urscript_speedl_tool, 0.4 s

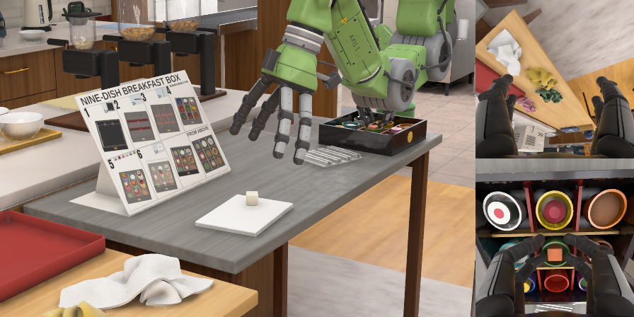R 426 581 2381, 0 100 0, 80 0 -59, 29, tips 18 -23 146, 18 22 147, -18 23 146, -18 -22 147. L 42 319 1180, -34 93 -16, 43 0 -90, 126, tips 18 74 147, 18 -74 147, -18 -74 147, -18 74 147. Base. Camera 642, 0 28 96, 100 0 0

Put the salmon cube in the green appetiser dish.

speedl(in_tool([-0.002, 0.003, 0.001, 0.00, 0.00, 0.00]), a=5) # right
rq_move(214) # right
set_thumb([0.000, 0.002, -0.002]) # right
set_index([0.000, -0.009, -0.005]) # right
set_middle([0.000, -0.004, -0.003]) # right
set_ring([0.000, 0.008, -0.005]) # right
speedl(in_tool([0.000, 0.000, 0.000, 0.00, 0.00, 0.00]), a=5) # left
rq_move(0) # left
set_thumb([0.000, 0.000, 0.000]) # left
set_index([0.000, 0.000, 0.000]) # left
set_middle([0.000, 0.000, 0.000]) # left
set_ring([0.000, 0.000, 0.000]) # left
set_base([0.000, 0.000, 0.000])
